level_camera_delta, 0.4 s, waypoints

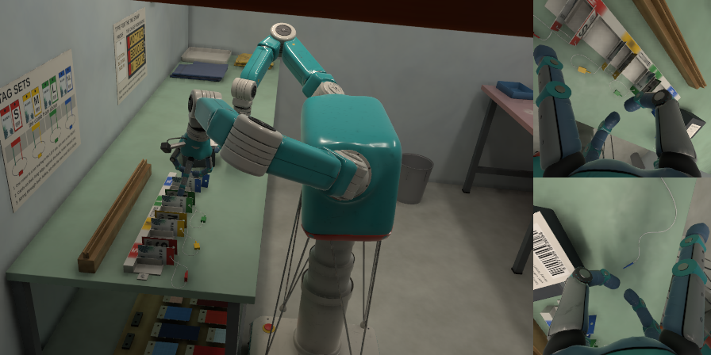R -38 712 1568, -2 100 0, 65 1 -76, 13, tips 0 -13 111, 95 0 110, 0 13 111, -96 0 109. L -153 601 1141, -19 96 18, -98 -21 6, 13, tips 0 13 111, 95 0 109, 0 -14 111, -96 0 109. Base. Camera 788, 4 46 89, 100 -8 0

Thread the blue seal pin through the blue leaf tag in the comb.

R512515493500514496501t500500500i502500498m500500500r500500500 L499500491500500500501t500501500i502500499m500500499r500500499 B500500500
